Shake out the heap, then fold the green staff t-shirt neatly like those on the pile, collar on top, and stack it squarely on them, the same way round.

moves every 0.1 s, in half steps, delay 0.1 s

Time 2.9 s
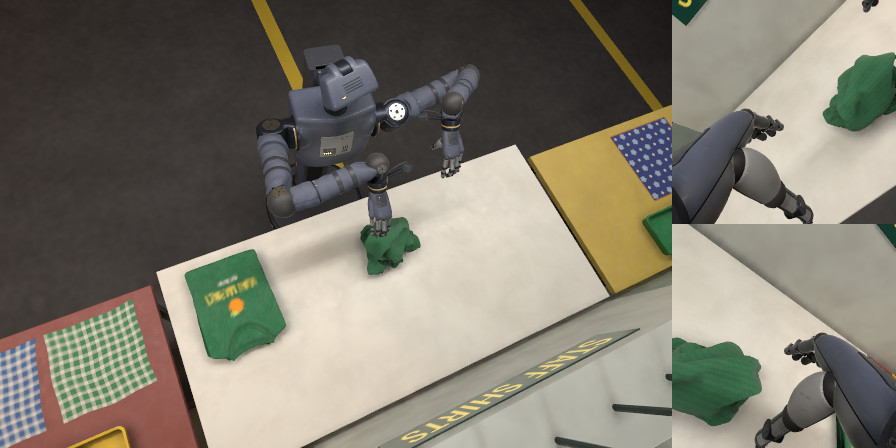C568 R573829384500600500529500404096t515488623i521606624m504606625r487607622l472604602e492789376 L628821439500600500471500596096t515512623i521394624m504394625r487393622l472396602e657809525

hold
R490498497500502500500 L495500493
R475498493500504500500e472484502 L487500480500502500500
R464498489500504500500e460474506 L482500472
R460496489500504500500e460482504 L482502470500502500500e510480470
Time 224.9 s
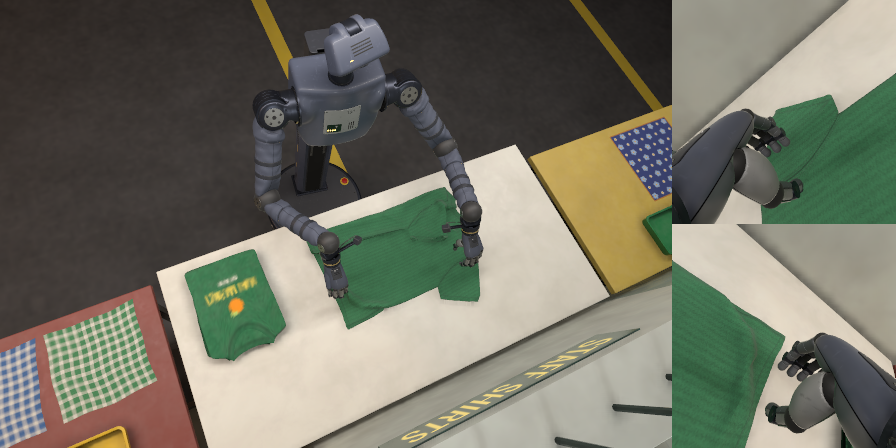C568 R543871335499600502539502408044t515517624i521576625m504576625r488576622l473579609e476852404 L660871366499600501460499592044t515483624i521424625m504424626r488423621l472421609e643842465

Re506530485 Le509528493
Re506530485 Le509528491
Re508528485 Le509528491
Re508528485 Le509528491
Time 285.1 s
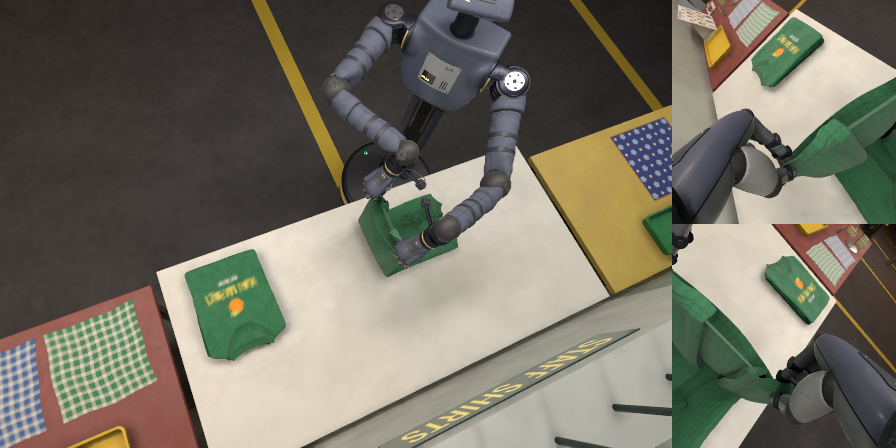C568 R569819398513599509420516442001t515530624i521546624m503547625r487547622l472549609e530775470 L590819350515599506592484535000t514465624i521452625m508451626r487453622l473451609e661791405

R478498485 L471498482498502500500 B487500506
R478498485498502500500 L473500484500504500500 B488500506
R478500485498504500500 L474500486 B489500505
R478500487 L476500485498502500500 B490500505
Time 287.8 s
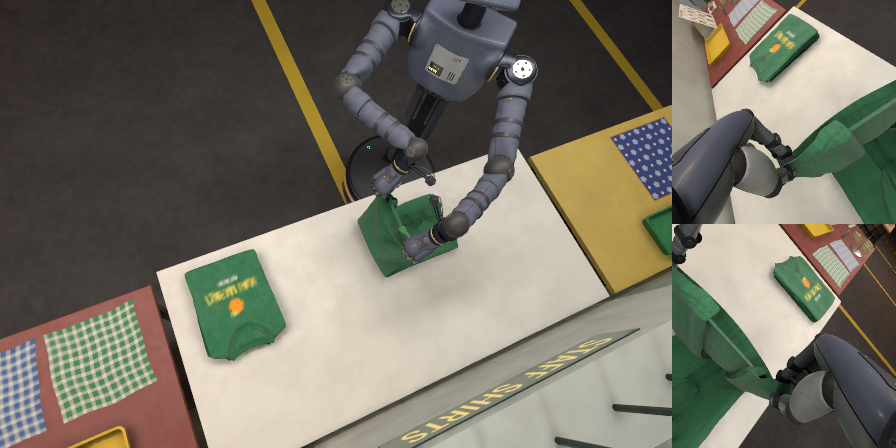C568 R581824405511599509423515438001t515530624i521546624m503547625r487547622l472549609e538778475 L601824356514599505592485536000t514465624i521452625m508451626r487453622l473451609e668792416

R534518515500494500500 L532518516500498502500
R534518515500494500500 L534520515
R534518515500496502500 L534520513502498502500
R532520514498496502500 L532520514
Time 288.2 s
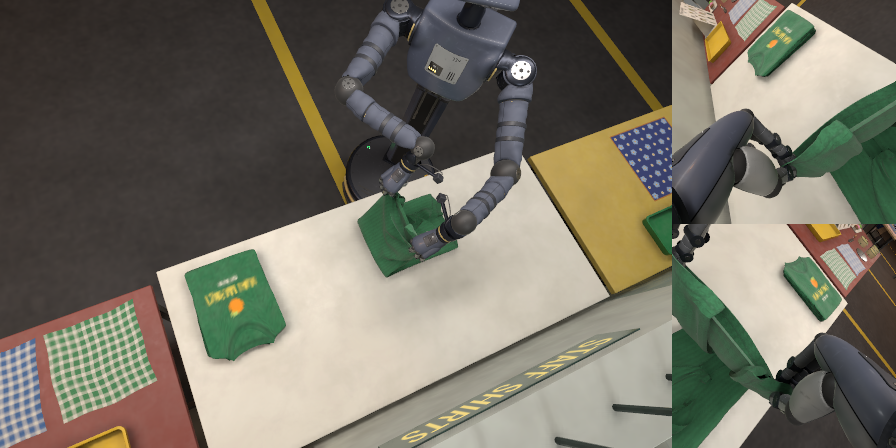C568 R587827407510599509425514435001t516530624i521546624m503547625r487547622l472549609e541780474 L607828359513599505592486537000t514465624i521452625m508451626r487453622l473451609e677798417

R530522514498494500500 L530520514500498502500
R531522516498494500500e510506497 L530522514498498502500
R530522514498496502500 L530524514498498502500
R530524514498496502500 L530526514
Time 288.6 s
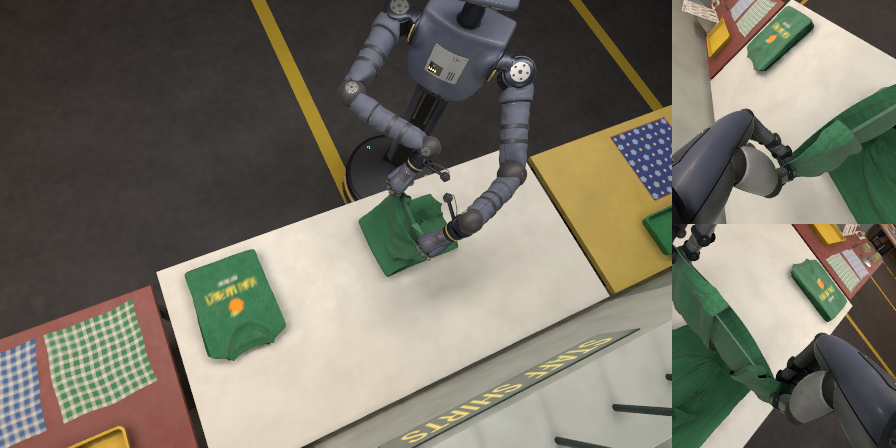C568 R594832410509599508428512432001t516530624i521546624m503547625r487547622l472549609e543783473 L614833361511599504591488539000t514465624i521452625m508451626r487453622l473451609e686803420

R530528514498496502500 L530528514500500502500
R528528514498496502500 L528528512499498504500
R526528514498494502500 L526528513
R526530514498494502500 L528530514500498502500
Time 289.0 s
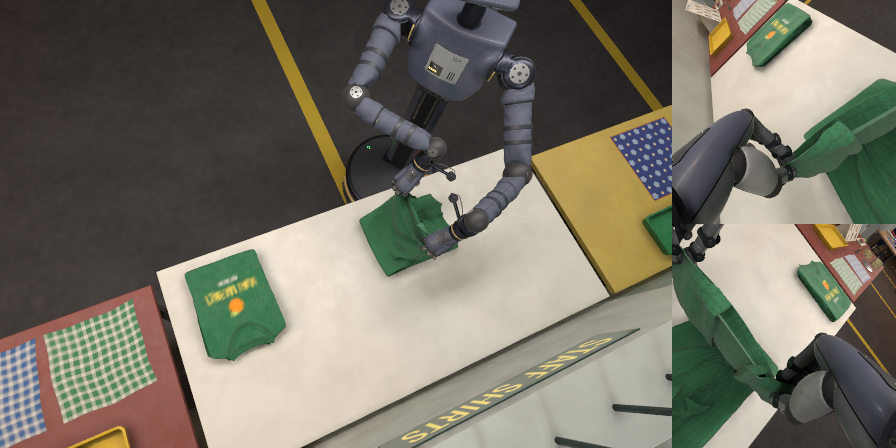C568 R601840413506600507430509429001t516530624i521547624m503547625r487547622l472549609e547786472 L621840365508600504591491540000t514465624i521451625m508451626r487453622l473451609e693808424

R528532512498496502500 L526530513498498502500
R526532513496496503500 L526532513498500502500
R524530511496496501500 L524530511498500502500
R515520508 L515518508500498502500
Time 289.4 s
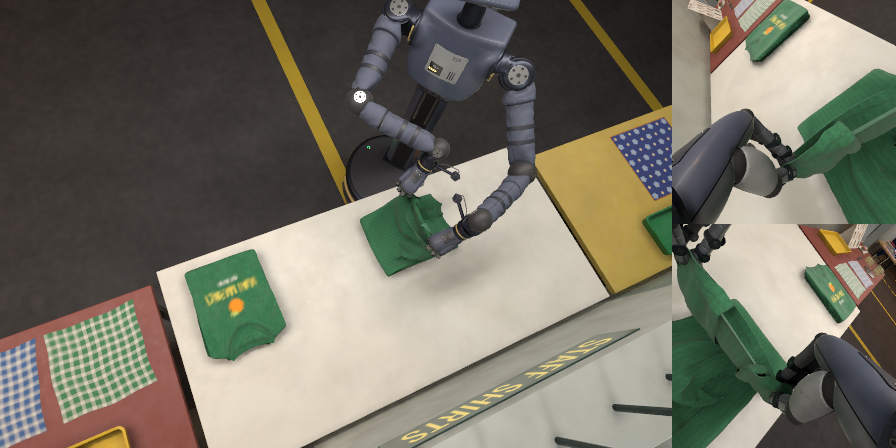C568 R607847416505600505432507427001t516531624i521547624m503547625r487547622l472549609e550791472 L627847367507600503591493541000t514465624i521451625m508451626r487453622l473451609e700812428

hold
hold
L498500500
hold
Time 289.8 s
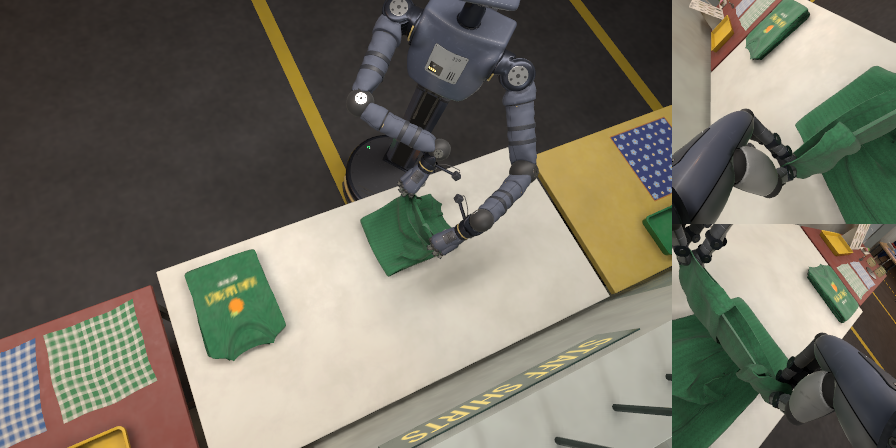C568 R607847416505600505432507427001t516531624i521547624m503547625r487547622l472549609e551791472 L626847367506600503591493541000t514465624i521451625m508451626r487453622l473451609e701812428

hold
hold
hold
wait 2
R498500500 L498500500 B500500501
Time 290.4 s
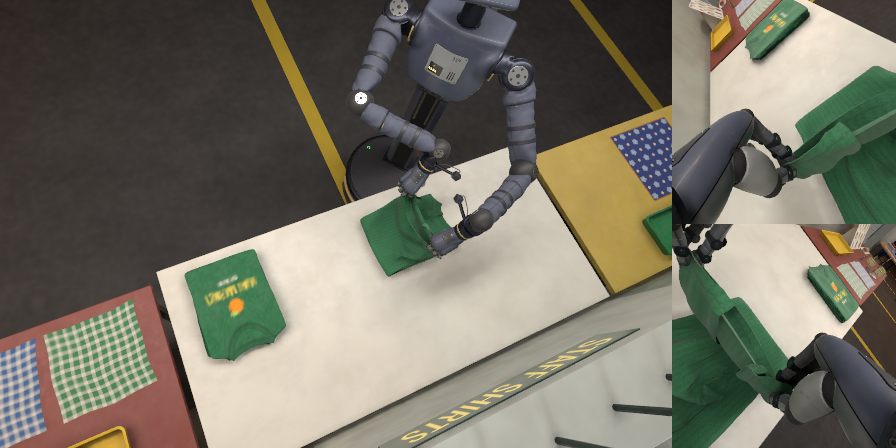C568 R607847416505600505432507427001t516531624i521547624m503547625r487547622l472549609e551791472 L626847367506600503591493541000t514465624i521451625m508451626r487453622l473451609e701812428

L496500501500502500500 B500500503
R496500503 L494500501 B500500505
R494498503 L494498501 B500500507
R492498503500502502500 L490498501500502500500 B500500508
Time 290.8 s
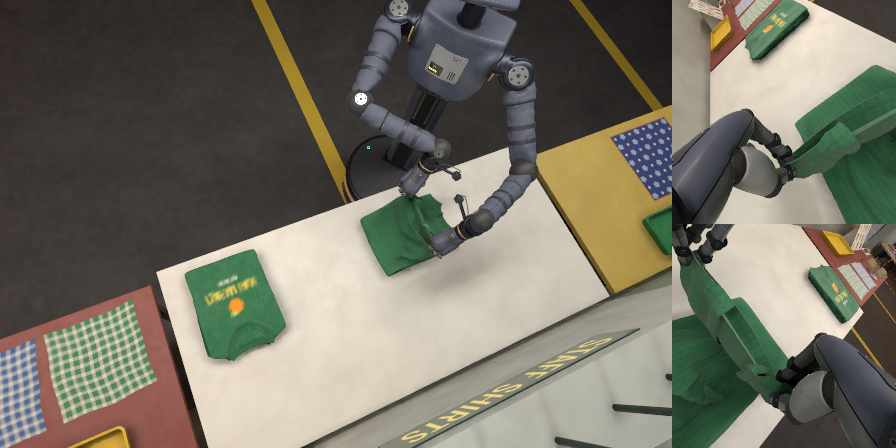C568 R607847416505600505433507426001t516531624i521547624m503547625r487547622l472549609e551791471 L628847367506600503591493542000t514465624i521451625m508451626r487453622l473451609e701812429

R490500503 L486500500 B500500510
R488500504500504500500 L482500501500502500500 B500500511
R484500504e488494502 L478500501500504500500 B500500513
R482500504500504500500 L474500502500504500500 B500500514
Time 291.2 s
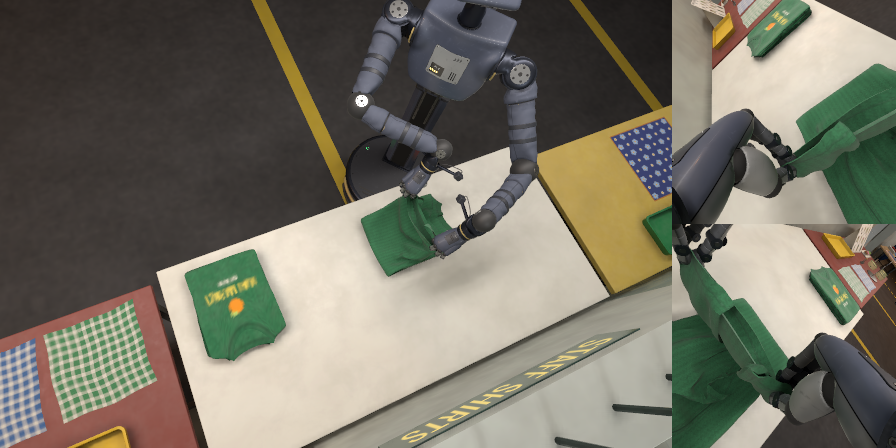C568 R609847415504600505434507425001t516531624i521547624m503547625r487547622l472549609e551791469 L630847367506600503590493543000t514465624i521451625m508451626r487453622l473451609e702812430

R478500505500506500500 L470500502500504500500 B500500515
R477498505500506500500 L468498502498506500500 B500500517
R475498506500506500500 L466500503498506500500 B500500518
R473500508500506500500 L462500503500506500500 B500500519
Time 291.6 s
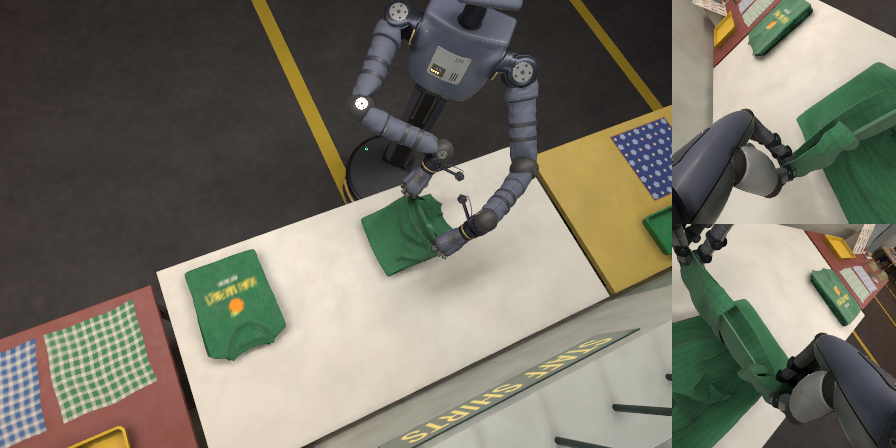C568 R610847415504600505434507425001t516531624i521547624m503547625r487547622l472549609e551791466 L631847367506600503590493544000t514465624i521451625m508451626r487453622l473451609e702812432

R471500508502508500500 L458498502500508500500 B500500520
R469500508502508500500 L456498502500508500500 B500500521
R467500509500508500500 L454500502500508500500 B500500521
R465500509500508500500 L452500503500508500500 B500500522
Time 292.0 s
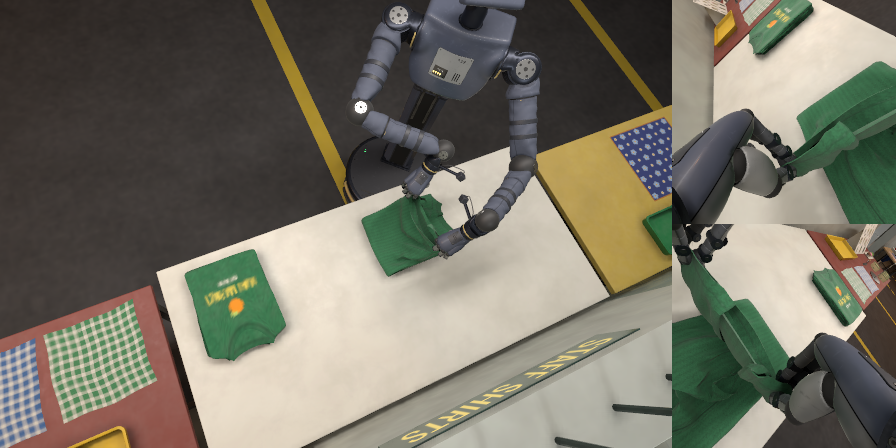C568 R610847415505600505435507425001t516531624i521547624m503547625r487547622l472549609e550791463 L632847367506600503590493544000t514465624i521451625m508451626r487453622l473451609e701812433

R465500509500508500500e471496510 L450500503500508500500 B500500523
R463500509500508500500e471494510 L448498501498508500500 B500500524
R463500509500508500500 L448500501498510500500 B500500524
R461500510500510500500 L446500502500510500500 B500500524
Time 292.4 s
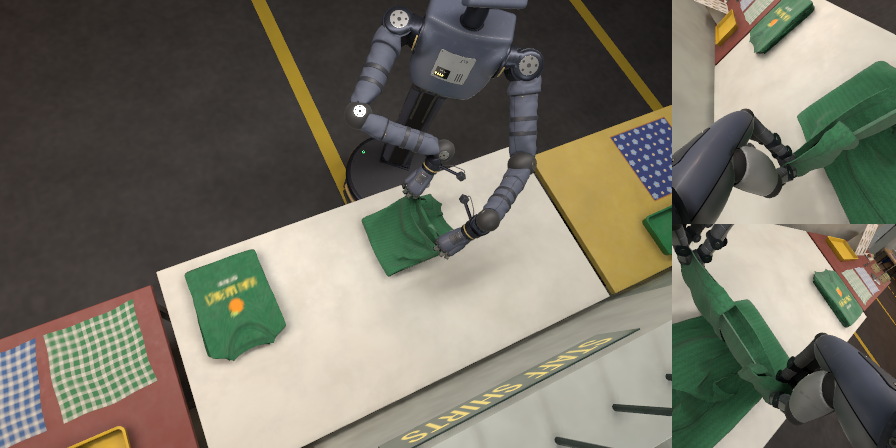C568 R611847415505600505435507424001t516531624i521547624m503547625r487547622l472549609e549791459 L633847367506600503589493544000t514465624i521451625m508451626r487453622l473451609e699810436

R461500510500510500500 L444498504500508500500 B500500524
R459500508500510500500 L444498504500510500500 B500500524
R459500510500510500500 L444498502500510500500 B500500523
R461498510500510502500 L444500502500510500500 B500500523
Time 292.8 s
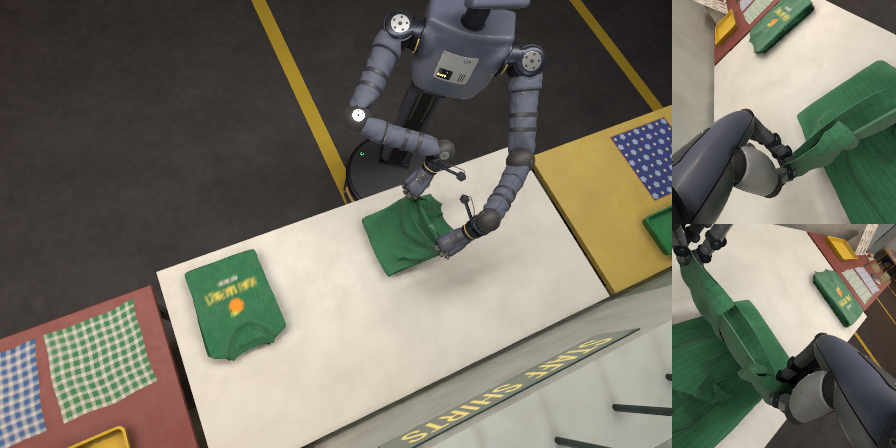C568 R611847415505600505435507424001t516531624i521547624m503547625r487547622l472549609e548792455 L632847367506600503589493544000t514465624i521451625m508451626r487453622l473451609e697808437

R461498510500508502500e471494510 L444500502500510500500 B500500523
R461500510500508500500e471492510 L446500504500508500500 B500500523
R463500509502510500500 L448498503498508500500 B500500522
R463500509502510500500 L448498503498508500500 B500500521
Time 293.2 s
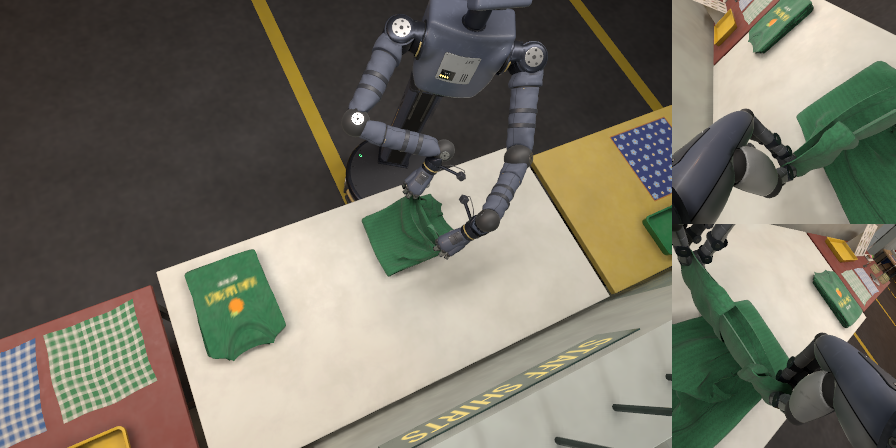C568 R611847415504600506435507425001t516531624i521547624m503547625r487547622l472549609e547791451 L632847367506600503589493544000t514465624i521451625m508451626r487453622l473451609e694806439

R463500509500508500500 L450500503500508500500 B500500520
R465500509500508500500 L450500501500508500500 B500500520
R467498509500508500500 L452500501500508500500 B500500519
R467498507500508500500 L456498502500508500500 B500500517
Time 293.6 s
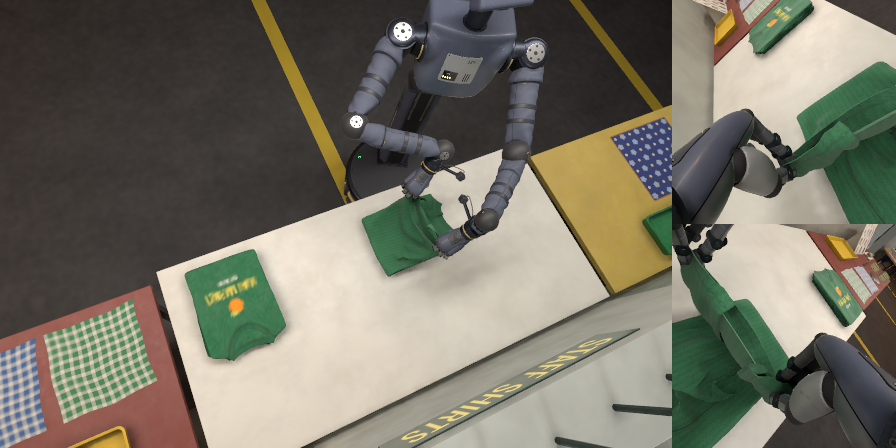C568 R610847415505600505435507425001t516531624i521547624m503547625r487547622l472549609e546791449 L632847367507600503590493544000t514465624i521451625m508451626r487453622l473451609e691803441

R469500506500508500500 L456498502500508502500 B500500515
R471500508500506500500 L458500502498508500500 B500500514
R473500508500506500500 L462498501498506500500 B500500513
R477500505500506500500 L468498502500506500500 B500500512
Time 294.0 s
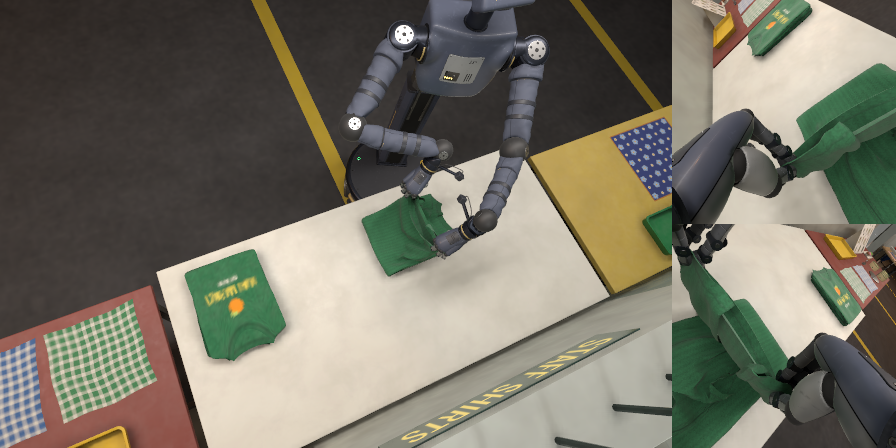C568 R609847415505600505434507425001t516531624i521547624m503547625r487547622l472549609e545791448 L630847367506600503590493543000t514465624i521451625m508451626r487453622l473451609e687800442

R478500505500506500500e485492506 L470500502 B500500511
R482500504500504500500 L474500502500504500500 B500500509
R482500504500504500500 L476498501500504500500 B500500507
R485500506 L478498501500504500500 B500500505
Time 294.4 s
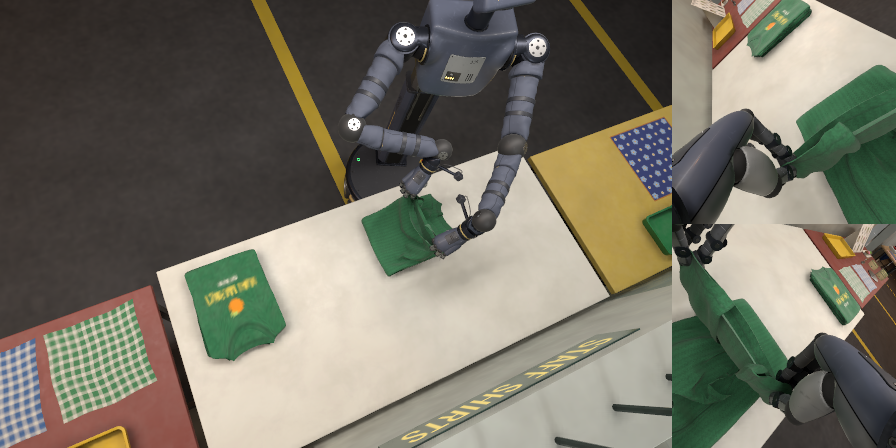C568 R608847415505600505433507426001t516531624i521547624m503547625r487547622l472549609e544790446 L628847367506600503590493542000t514465624i521451625m508451626r487453622l473451609e684797443

R488500504500502500500 L482500503 B500500503
R490500503500502500500 L486500502500502500500
R492498503500502500500 L490500501500502500500
L494498499
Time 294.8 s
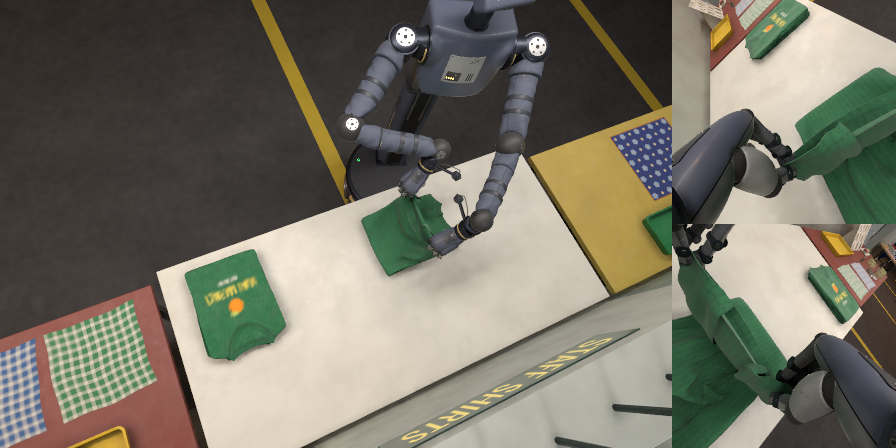C568 R606847416505600505433507427001t516531624i521547624m503547625r487547622l472549609e542790447 L626847367506600503591493541000t514465624i521451625m508451626r487453622l473451609e682795443

R498500500
R498500500 L498500500
hold
R500500502500502500500
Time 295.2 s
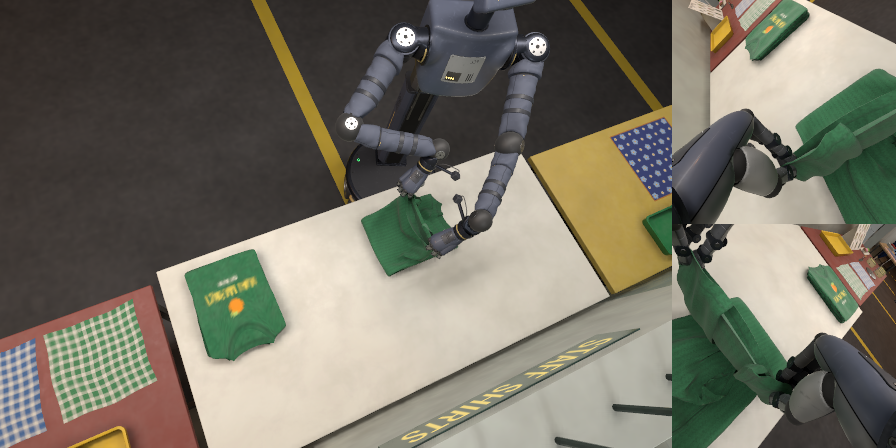C568 R606847416505600505432507427001t516531624i521547624m503547625r487547622l472549609e542790447 L626847367506600503591493541000t514465624i521451625m508451626r487453622l473451609e681795443

hold
R500500500
hold
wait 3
R513510506 L513510506
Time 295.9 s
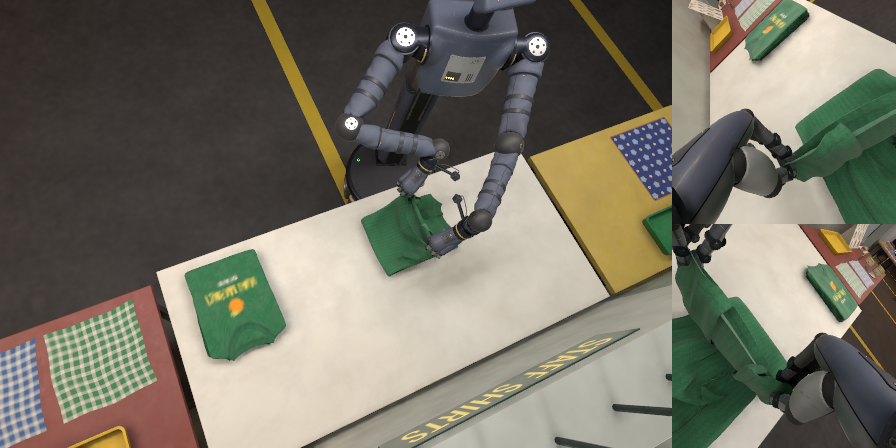C568 R606847416505600505432507427001t516531624i521547624m503547625r487547622l472549609e542791447 L626847367506600503591493541000t514465624i521451625m508451626r487453622l473451609e681795443

R524522513498502500500 L524522513e540528509
R528528514498502502500 L530528514498500502500e551528507
R530526514 L530526514e549524507
R528526514500502500500e531508490 L529526516500500502500e542524510
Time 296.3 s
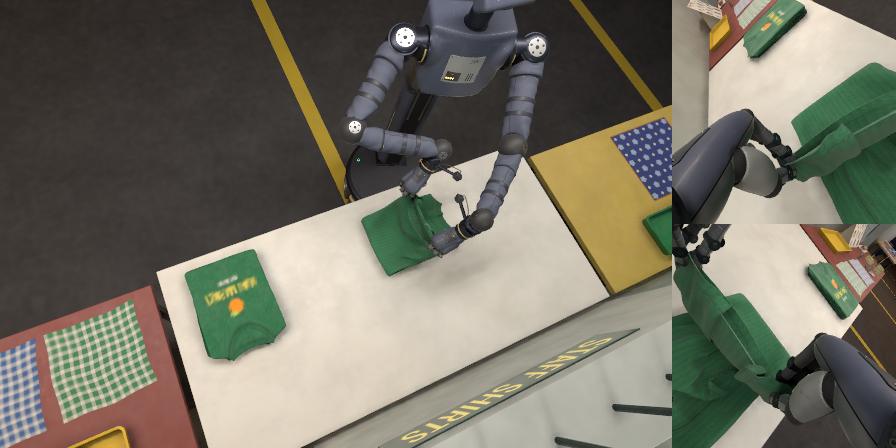C568 R611852418504600504431506428001t516531624i521547624m503547625r487547622l472549609e548795446 L631851369506600502591494541000t514465624i521451625m508451626r487453622l473451609e690801445

R526526514498502500500e532498485 L527528516
R526526514498502500500e533502487 L526528514500500502500
R526526514500502502500 L526528514
R526526513500502502500 L528526514
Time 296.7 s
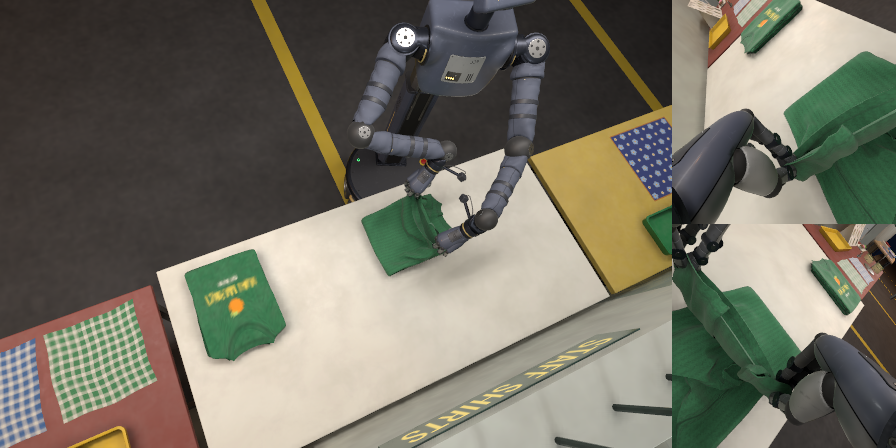C568 R617858422503600503430505429001t516531624i521547624m503547625r487547622l472549609e555796443 L637858373504600502591495541000t514465624i521451625m508451626r487453622l473451609e698807448

R526528513 L528526514500500502500
R526528514498502500500 L526528514498500502500
R526526514 L526528513
R526526514498502500500 L528526514
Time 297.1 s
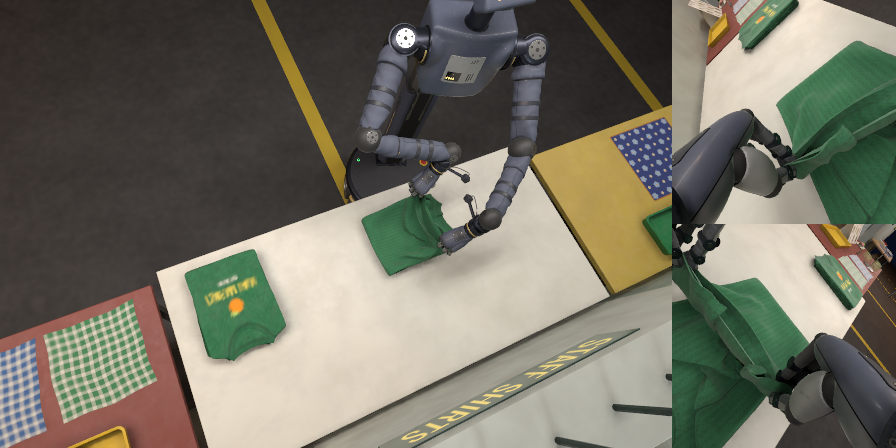C568 R623864424503600502429504430001t516531624i521547624m503547625r487547622l472549609e561801443 L643865376503600501591496541000t514465624i521451625m508451626r487453622l473451609e704812451

R526528514498502502500 L528526514500500502500
R528528514 L528528512
R528526514498502502500 L526528513498500502500
R526526513 L526528514498500502500
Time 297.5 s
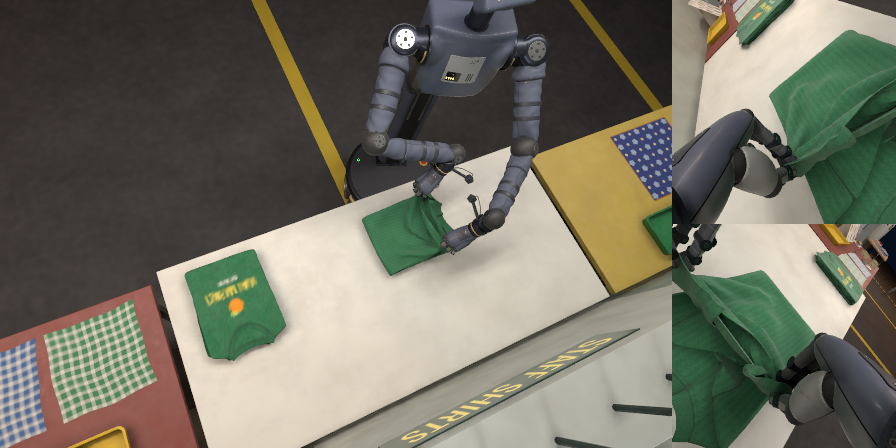C568 R629871427501600501428502431001t516531624i521547624m503547625r487547622l472549609e569806444 L649871379502600501591498541000t514465624i521451625m508451626r487453622l473451609e708816455

R526528514498502500500e533514503 L526528514500500502500
R524528513498502500500 L526528513500500502500
R524528513498502502500 L526530513498500502500
R524530513498502502500 L524530513497500505500
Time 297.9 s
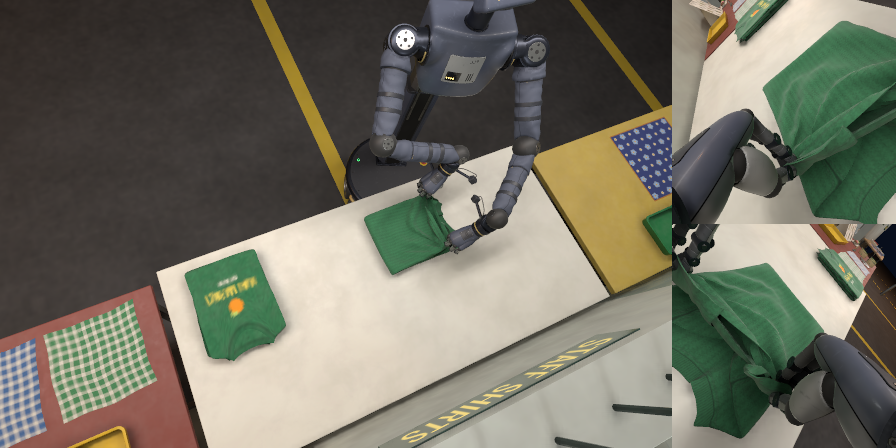C568 R634876430500600500427500432001t516531624i521547624m503547625r487547622l472549609e576810445 L654876381500600500591499541000t514465624i521451625m508451626r487453622l473451609e713819459

R524530513496500503500 L524530513497500506500
R522532513496500503500 L524532511497500506500
R519530509496500503500 L524532511499500504500
R511518507 L515518506
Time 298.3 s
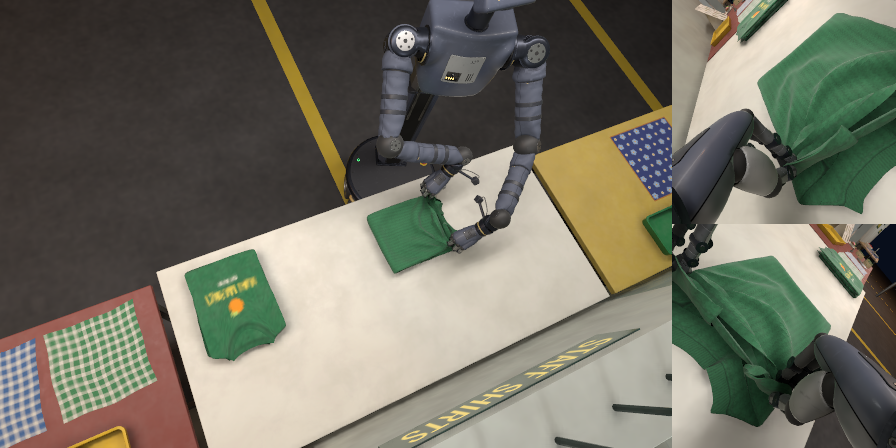C568 R639883432498600498426497433001t516531624i521547624m503547625r487547622l472549609e583814448 L660883384496600498591504541000t514465624i521451625m508451626r487453622l473451609e715823463

hold
R500500500 L498500500
hold
hold
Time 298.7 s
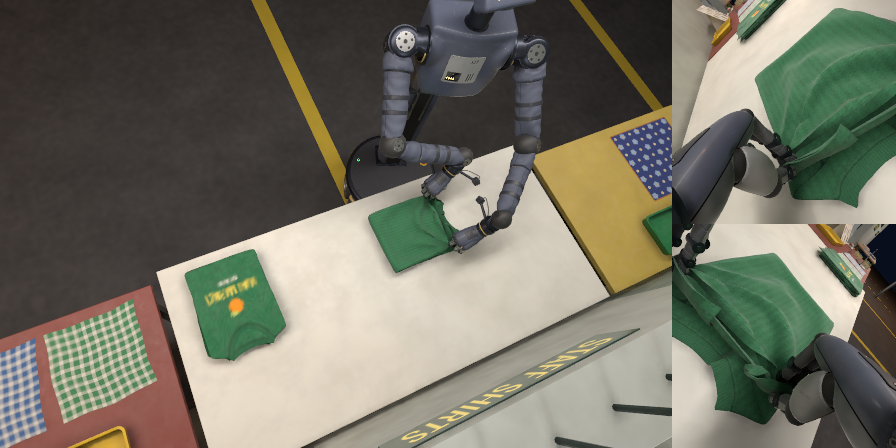C568 R640885432497600497426496433001t516531624i521547624m503547625r487547622l472549609e584815449 L661885384496600498591505541000t514465624i521451625m508451626r487453622l473451609e716823464

hold
hold
hold
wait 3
Rt503533487i498483492m502492495r500501500l500501500 Lt505468486i497519491r500499500l499499500
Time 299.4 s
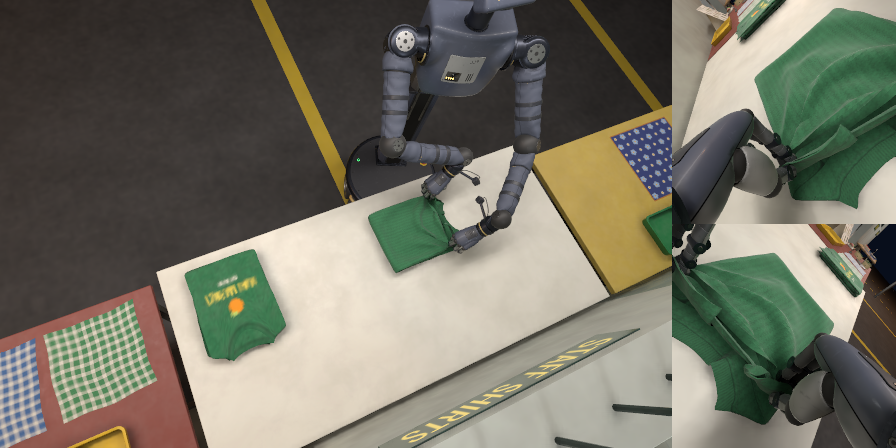C568 R640885432497600497426496432001t516531624i521547624m504547625r487547622l472549609e584815448 L661885384496600498591505541000t514465624i521451625m508451626r487453622l473451609e716823463

Rt501520494i499498498m501504499r499509501l498509502 Lt503483493i499504497m496498498r499489501l497491502
Rt499496500i500520502m499524502r498524502l498525502 Lt501507500i500482501m496481500r498477502l497479502
Rt499482500i501532501m498527500r499532501l499528501 Lt501521501i500469501m497472500r500470501l500471500
Rt499476501i500530500m498527500r500521499l502525498 Lt501526501i499469499m498476500r500480500
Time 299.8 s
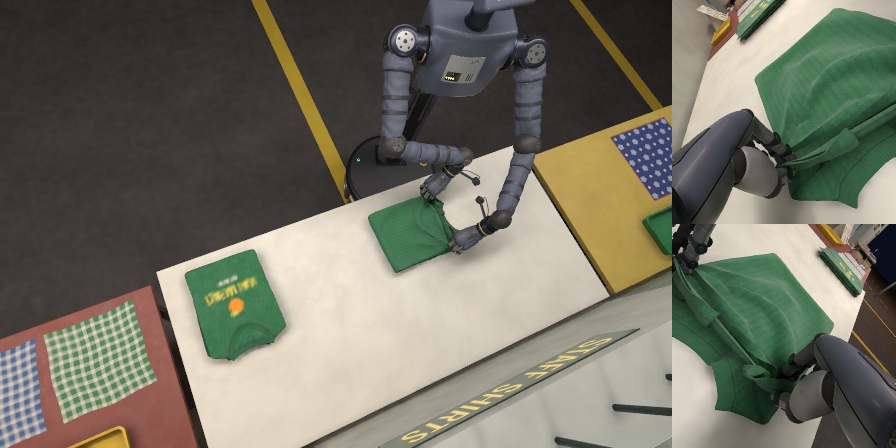C568 R640885432498600497426496432031t515524624i521569626m505570626r486573623l470573611e584815448 L661885384496600498591505541030t515476624i521432627m505430626r486428624l470427611e716823463

Rt500483501i500519499r502509498 Lt500519501i499481499m499485500r502491498
Rt500494500i500506499r502505499 Lt500506500i500493499m500493500r501494498l501494499
Li500499500
Rt500501500
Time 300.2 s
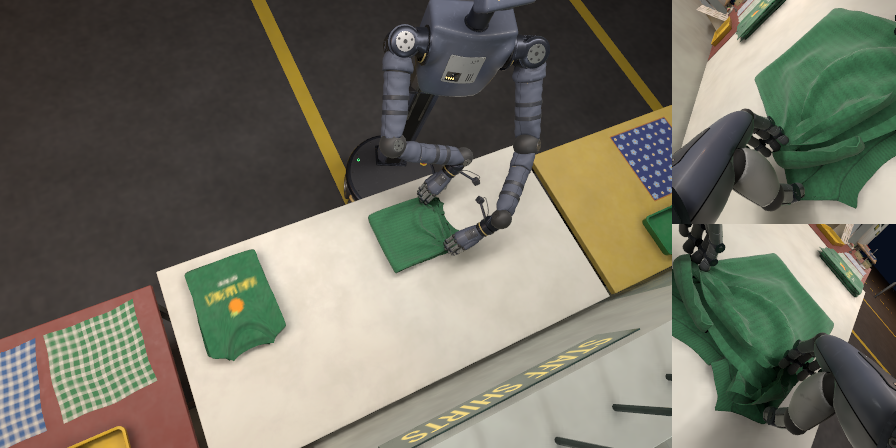C568 R640885432498600497426496432053t515513624i521580625m504581626r488580622l472583609e584815448 L661885384496600498591505541052t515487625i521419625m504420625r488420621l472418609e716823463

hold
L502500502
R504498501 L505498503
R508498503 L507496505498500502500
R511498505 L509496505
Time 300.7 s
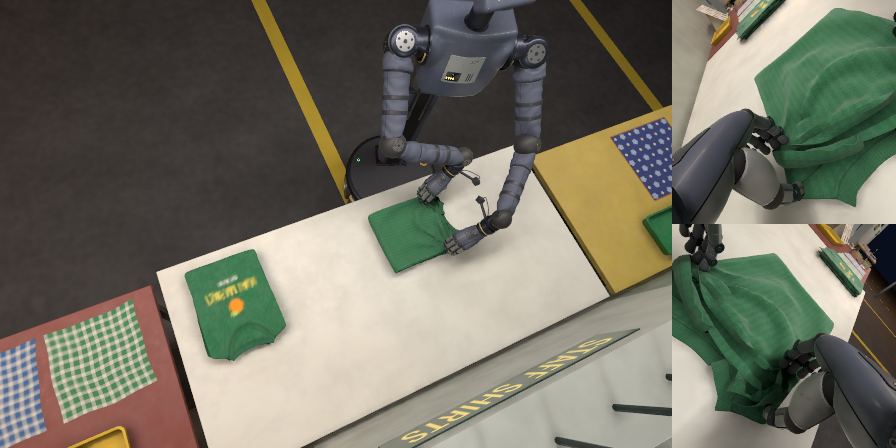C568 R641884433498600497426496432052t515513625i521580625m504581626r488581622l472583609e585815449 L661884384495600497591505541052t515487625i521419625m504420625r488419621l472418609e717823464

R509496505 L511498505
R509496505 L511498505
R509498505 L509498505
R509498505 L509498505
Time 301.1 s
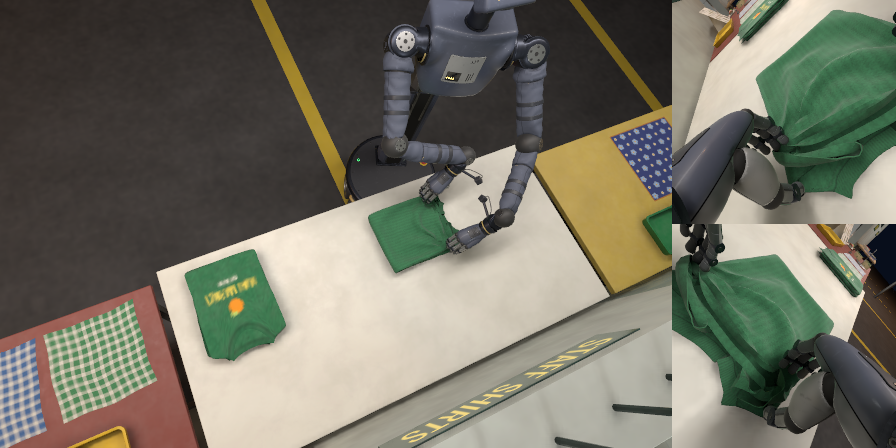C568 R643884434497600497426496433052t515513625i521580625m504581626r488581622l472583609e586815449 L664884385495600497591506541052t515487625i521419625m504420625r488419621l472418609e719824466

R509494505 L508494503
R506490503 L506488503500502500500
R504484501e505488493 L504484501500504502500
R502482500500500502500 L502482500500504502500
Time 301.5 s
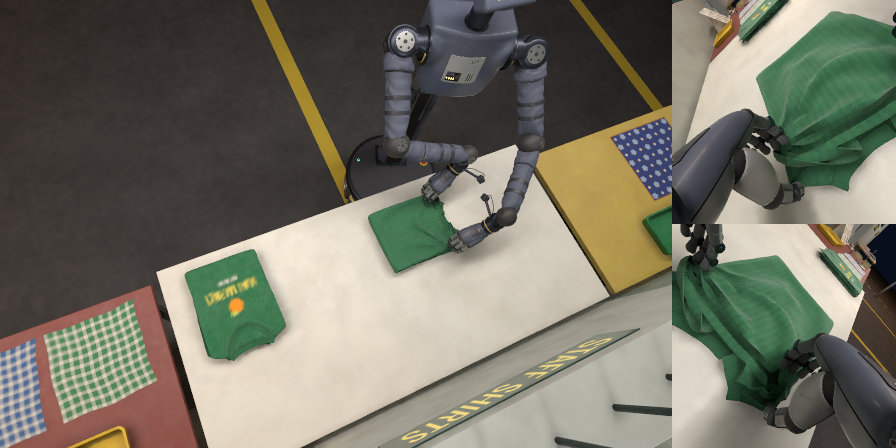C568 R644882434497600497426496432052t515513625i521580625m504581626r488581622l472583609e588814448 L665882386495600497591506540052t515487625i521419625m504420625r488419621l472418609e721823466

R500482500 L502482500500504500500
R500484500 L502482502500504500500
R500482500498500500500 L502482502498504502500
R502482502 L502482502498504502500
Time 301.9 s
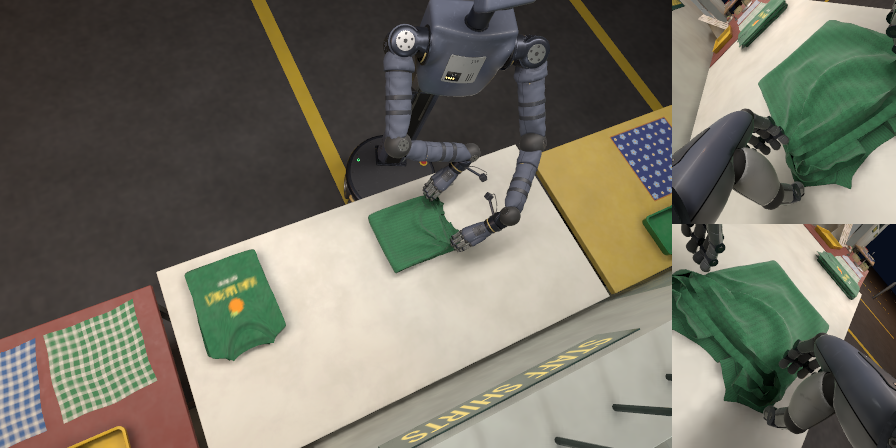C568 R645878434497600497426496432052t515513625i521580625m504581626r488581622l472583609e588813447 L666878386494600497593507537052t515487625i521419625m504420625r488419621l472418609e722822466

R502484502 L502486502500504500500
L502492502
hold
hold
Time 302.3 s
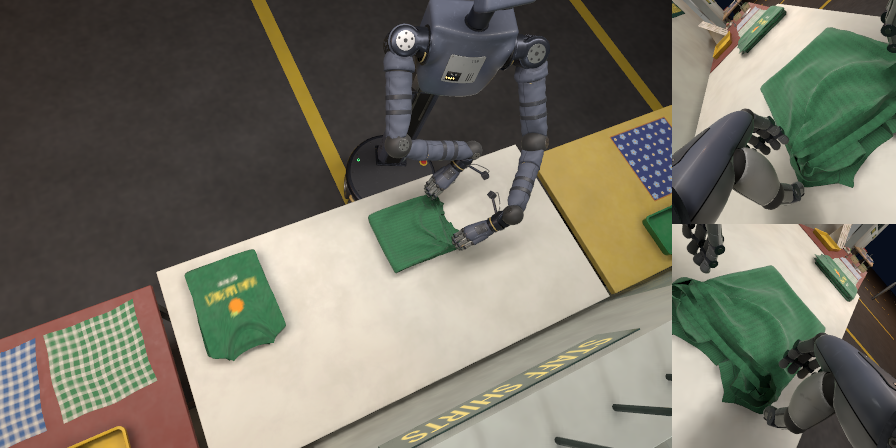C568 R645876434497600497426495432052t515513625i521580625m504581626r488581622l472583609e588812447 L666876386493600497593507535052t515487625i521419625m504420625r488419621l472418609e723822466

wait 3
L498500500
hold
hold
R495506495498500502500t500499500i500501501m500501500r500502500l500502500 L496502499500506502500t500501500i500499500m500499500r500498500l500498500
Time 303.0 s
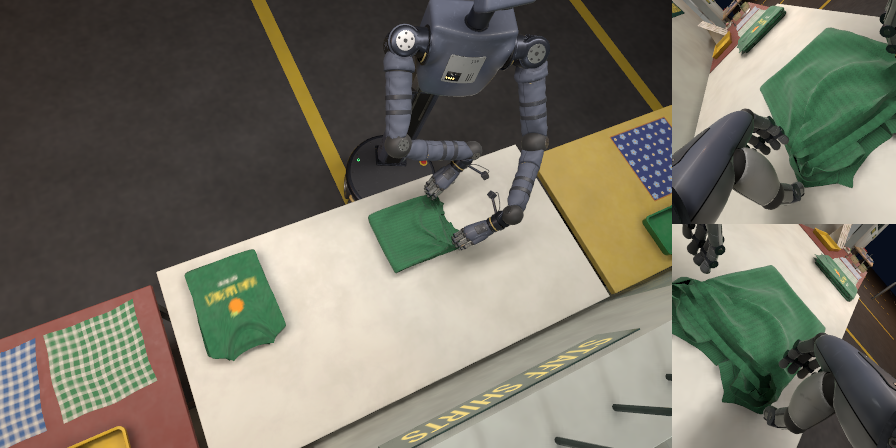C568 R645876434497600497426495432052t515513625i521580625m504581626r488581622l472583609e588812447 L666876387493600497593507535052t515487625i521419625m504420625r488419621l472418609e723822466

R491512491495500507500t500494500i500506501m500506500r500506500l500506500 L492504497500510502500t500506500i500494500m500494500r500493500l500493500
R491516491495500507500i500506500 L489506495498512502500r500494500
R493518495495500505500 L491510495499512504500
R496520499 L494514497501510504500
